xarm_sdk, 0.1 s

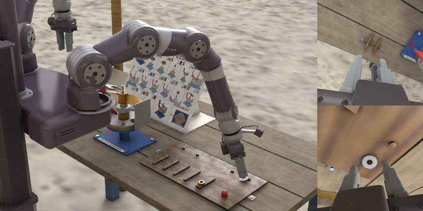R 512 -397 42, 19 -21 -96, 72 70 -1, 45. L 401 413 308, 0 0 -100, 26 -96 0, 30. Base. Camera -705 -1216 945, 64 64 -42, 71 -71 0
right.set_servo_cartesian([511.6, -397.0, 41.5, -179.2, 16.6, 134.4])
right.set_gripper_position(403)
left.set_servo_cartesian([400.7, 413.4, 307.6, -180.0, -0.1, 15.2])
left.set_gripper_position(273)
base.move(0.0, 0.0, 0.0)

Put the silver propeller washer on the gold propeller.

right.set_servo_cartesian([514.3, -401.4, 19.5, -178.7, 16.2, 134.5])
left.set_servo_cartesian([401.0, 413.1, 307.6, -179.9, 0.0, 15.2])
base.move(0.0, 0.1, 0.0)
